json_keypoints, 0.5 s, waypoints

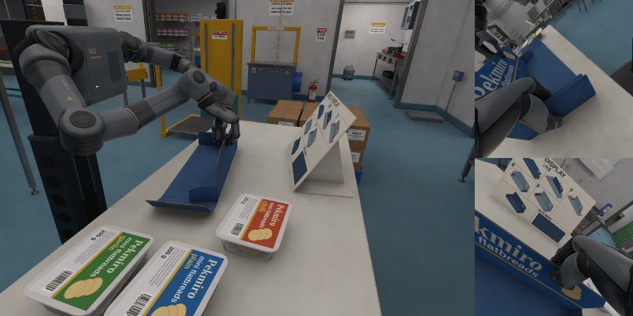R 575 -83 143, 2 0 -100, 100 -4 2, 0, tips 13 40 122, 24 52 124, 6 54 124, -13 55 121. L 485 196 22, 0 -2 -100, 1 100 -2, 11, tips 17 -31 124, 24 -57 125, 6 -59 125, -14 -60 121. Base. Camera 716 -943 476, -11 90 -42, 99 13 3
{"right": {"points": [572.7, -83.1, 262.5, 565.1, -83.1, 142.3, 585.1, -83.8, 142.7], "thumb": [13.2, 40.1, 122.1], "index": [24.0, 52.5, 124.1], "middle": [5.6, 53.8, 123.5], "ring": [-13.3, 54.7, 121.0]}, "left": {"points": [484.5, 198.3, 141.7, 485.1, 211.8, 21.4, 484.9, 180.9, 21.9], "thumb": [16.8, -30.6, 123.9], "index": [24.4, -57.1, 125.2], "middle": [5.6, -58.9, 124.7], "ring": [-13.7, -59.7, 121.0]}, "base": [0.0, 0.0, 0.000]}

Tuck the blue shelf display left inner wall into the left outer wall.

{"right": {"points": [573.6, -80.6, 249.4, 563.8, -80.4, 129.4, 583.8, -81.1, 129.4], "thumb": [21.1, 72.0, 105.7], "index": [22.9, 34.4, 115.7], "middle": [5.6, 45.4, 119.6], "ring": [-13.1, 49.7, 119.1]}, "left": {"points": [486.5, 222.7, 142.9, 486.9, 207.5, 23.5, 486.7, 188.0, 27.6], "thumb": [18.8, -50.2, 116.9], "index": [23.0, -40.1, 119.8], "middle": [5.6, -50.6, 121.9], "ring": [-12.4, -47.9, 121.1]}}
